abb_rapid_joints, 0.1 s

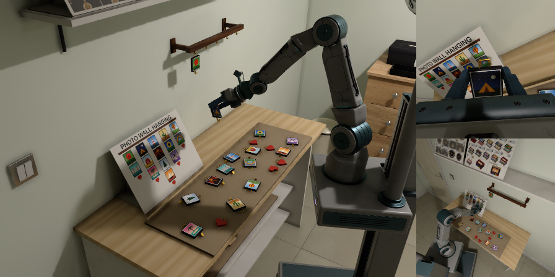R joints 44 17 16 124 -36 -17 54, 582 -235 326, 80 -18 -58, -49 -75 -44, 57. Torso joints 598. Base. Camera 388 1290 1061, 13 -85 -50, -99 -14 -1
MoveAbsJ [43.6,17.1,16.1,124.1,-35.8,-16.7,54.4], vmax, fine, tool0;
g_MoveTo 56.8;
Set_torso [597.7];
Set_base [0.0,0.0,0.0];

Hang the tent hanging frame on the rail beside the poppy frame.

MoveAbsJ [41.3,17.0,7.4,122.0,-33.0,-25.7,39.8], vmax, fine, tool0;
g_MoveTo 48.7;
Set_base [-0.1,0.0,0.0];
